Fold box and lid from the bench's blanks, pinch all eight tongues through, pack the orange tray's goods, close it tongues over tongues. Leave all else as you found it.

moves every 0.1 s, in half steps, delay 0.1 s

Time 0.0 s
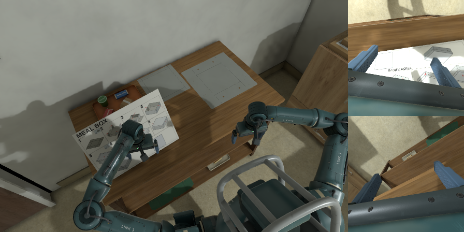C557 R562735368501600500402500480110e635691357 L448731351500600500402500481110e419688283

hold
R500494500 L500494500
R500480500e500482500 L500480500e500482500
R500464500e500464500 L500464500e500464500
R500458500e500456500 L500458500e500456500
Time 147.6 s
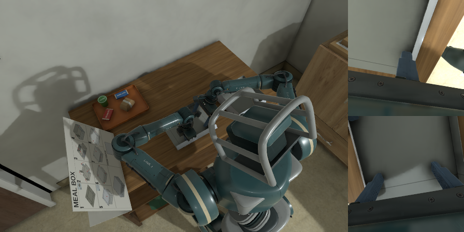C557 R513769419463590478449500586100e608712430 L495766387500600500551500414000e436695344

L512500478
L503500494
L496496507
R501508499501498499460 L492490514499500499526
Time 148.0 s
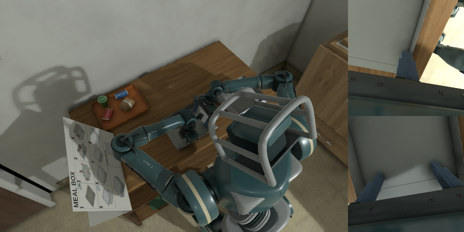C557 R513769419463590478449500586100e608712430 L497765384500600500551500414000e436694343

R501470499501498499460 L493476513
R507432501501498499460 L502466507
R529430524503500497460 L526472507
R557460550504500496460 L551488512e537484540
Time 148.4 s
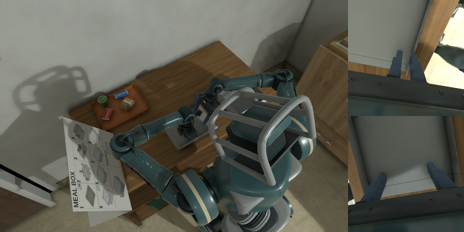C557 R513762419464591478449500586080e608709431 L496760386501600500551499414021e436692343

R572482564504500493460 L564504516e544496549
R572484564504500493460 L561510516501500501500e544502546
R570484562504500493460 L537508510
R568486560504500493460 L513504504
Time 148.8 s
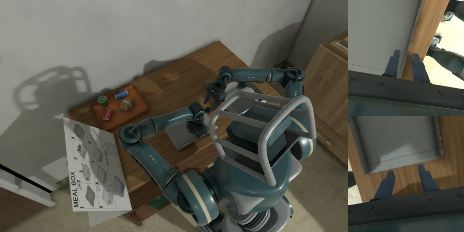C557 R527756431468593481449500586044e619706429 L508760389500600500551500414026e444691352

R541492538501500496465
R513498512501500499500
R501502501 L500502500
hold
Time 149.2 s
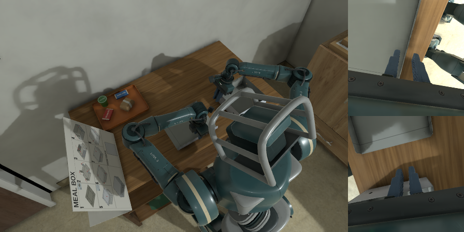C557 R536754439470594482449500586008e624705427 L510760389500600500551500414026e446691353

hold
hold
L499518499
L499534499
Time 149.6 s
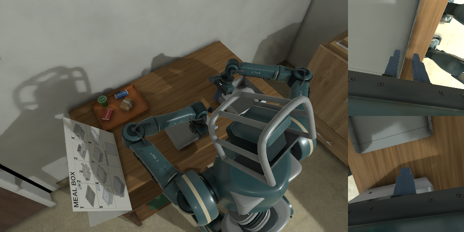C557 R536754439471594483449500586000e624704427 L510760389500600500551500414026e446691353

L500536497
L500526500500500500474
L500516500
hold
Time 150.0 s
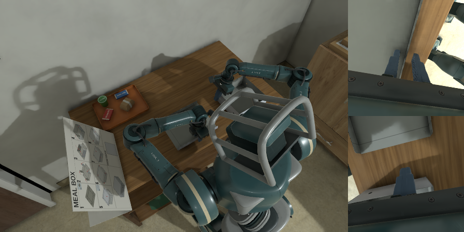C557 R536754439471594483449500586000e624704427 L509767389500600500551500414024e446695354

hold
hold
hold
L496498499500504500500
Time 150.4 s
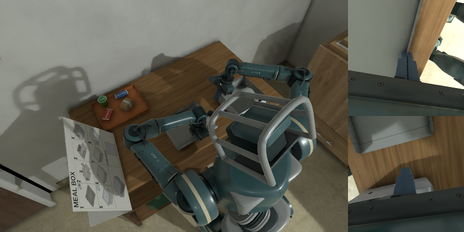C557 R536754439471594483449500586000e624704427 L509767389500600500551500414000e446695354

L477496492500528500500
L457496485500556500500
L446498485499570499500
L442498492499572499500
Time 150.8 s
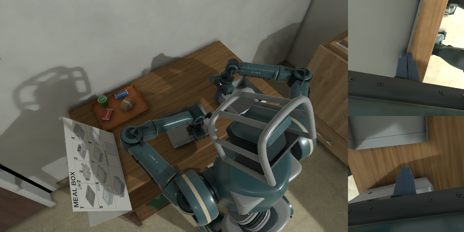C557 R536754439471594483449500586000e624704427 L505767387500600500533500405000e442695350

L441500500499570499500
L441500508500570500500
L443500515500570500500
L446500523499572501500e485492478
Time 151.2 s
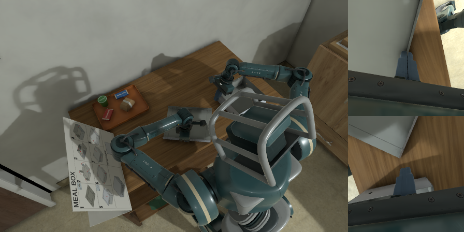C557 R536754439471594483449500586000e624704427 L492767387501600500481500402000e435695342

L450500530497572500500
L455500537500572500500
L458500543500572500500
L464504545500566500500
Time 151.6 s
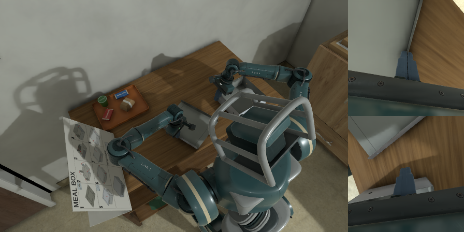C557 R536754439471594483449500586000e624705427 L483767392500600500440500420000e433695339

L479504529500542500500
L493502510501518499524
hold
L500500500500500500500
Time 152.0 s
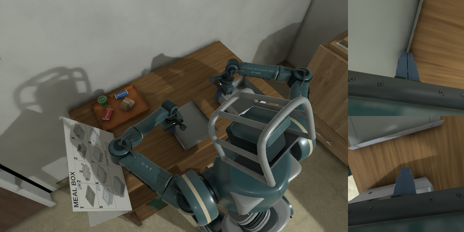C557 R536754439471594483449500586000e624705427 L476767399500600500414500449000e434696340

L500500500
hold
hold
L500496500
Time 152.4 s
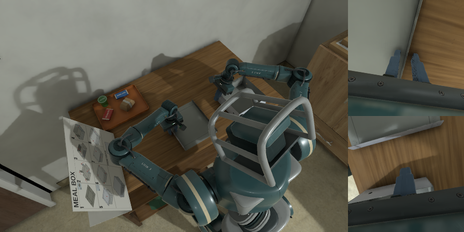C557 R536754439471594483449500586000e624705427 L476767399500600500414500449024e434696340

L500472500
L500452500
L500462500
hold
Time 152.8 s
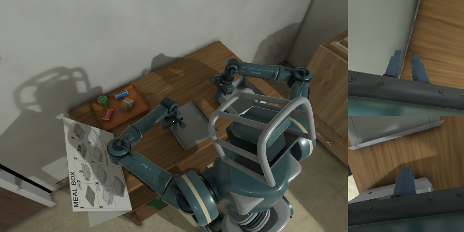C557 R536754439471594483449500586000e624705427 L476761399500600501414500449024e433694339

L500500500
L500500500
R496500496500500500540 L499498501500494500476
R471506476499500501540e483496506 L485494519500464500500
R441514451499500501540 L469490537501434499500
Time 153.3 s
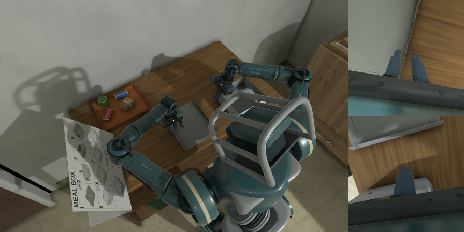C557 R535754439471594483449500586000e624705427 L476760399500600500415500448021e433693339

R428518439499500501540 L461490545501418496500
R427520438497500503540 L459494547501414496500e507496510
R428520439499500504540 L462496547501414499500
R434526442499498504540 L462498547501416499500
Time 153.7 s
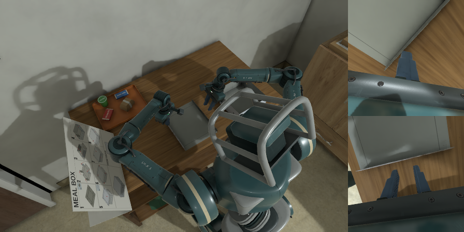C557 R522757427469593482449500586035e614706430 L469758408502600501455502411000e435692341

R457542463499500501540 L461502545500416497500
R484554488500500500540 L459504547500414497500
R500540500500500500538 L462508547500414497500
L463510543500422497500
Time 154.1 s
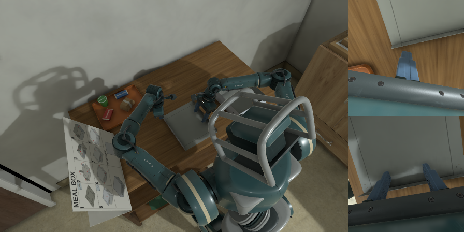C557 R512766419468593481449500586071e605710431 L460759418504600502516501401000e438693345

L476506526500450497500
R500502500
R500512500 L499500501
R500524500
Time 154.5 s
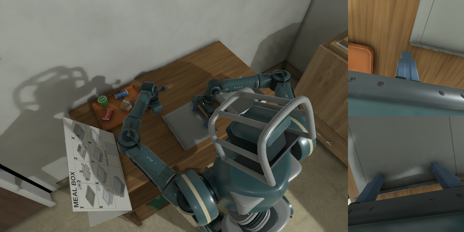C557 R513768419468593481449500586100e605711431 L455760423505600502552499414000e441695349

R500520500
R500516500500500500500
hold
hold
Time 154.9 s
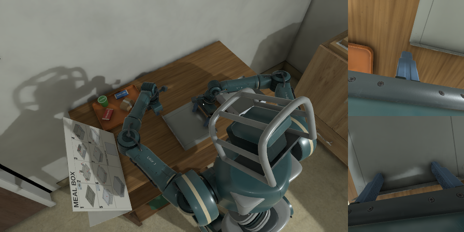C557 R513769419468593481449500586100e605712431 L455760423505600503551500414000e441695349

L503532503
L506560505499498499500
L517550511498498490500
L529516516496500483500
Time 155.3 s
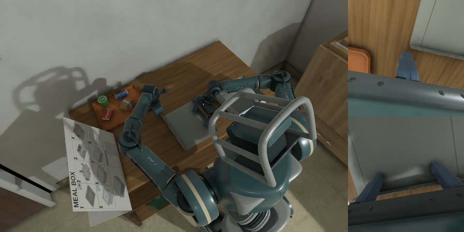C557 R513769419468593481449500586100e605712431 L456766423505600502552499414000e441698350

L532498513488500481500
L534496507480502484500
L537498501472502495500
L538500494471504508500
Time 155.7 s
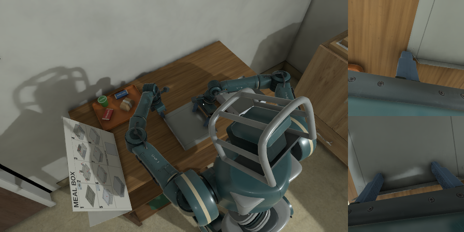C557 R513769419468593481449500586100e605712431 L462768426517598494551486415000e447702355

L529500489478504521500
L516500485490502529500
L506502481503502530500
L502504480514502524500e467468477
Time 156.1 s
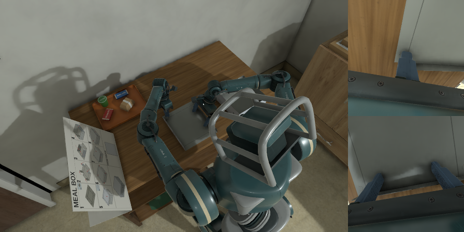C557 R513769419468593481449500586100e605712431 L468768424505598479551479417000e457701362

L496504480520502513500e455468466
L496504480521500503500
L513500471520500494500
L530496465518500487500
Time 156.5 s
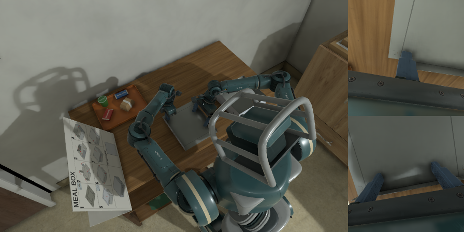C557 R513769419468593481449500586100e605713431 L469768419493599492552496415000e448695356

L516498471511500488500
L492500482
L486502498
L490502507
